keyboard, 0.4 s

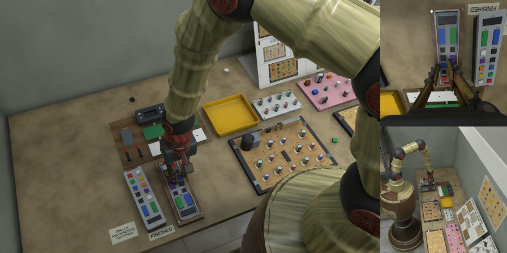R -18 916 502, -1 100 1, -93 0 -37, 23. Base. Camera 957, 1 80 60, 100 -2 0

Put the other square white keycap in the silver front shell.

> d2 r31 w5 z11
